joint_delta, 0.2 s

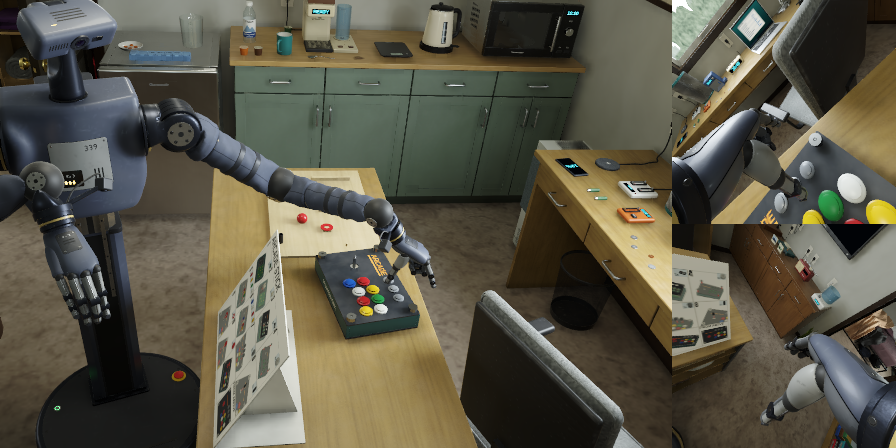R joints 86 29 -70 116 59 -94 65, 500 -34 352, 0 0 -100, 97 26 0, 96, tips 15 -12 123, 21 106 124, 4 106 125, -13 107 122, -28 104 102. L joints 0 51 27 75 24 -69 35, 414 733 111, 0 0 -100, -47 -88 0, 72, tips 15 12 123, 15 -106 123, 6 -43 74, -10 -40 66, -22 -39 60. Torso joints 768. Base. Camera 1470 -31 1130, -74 38 -55, 41 91 7

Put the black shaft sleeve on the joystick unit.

R500501500502500499501500t500500500 L421476565590489457533479t500485501i500517500m500500501r500500500l500500500 B500500500
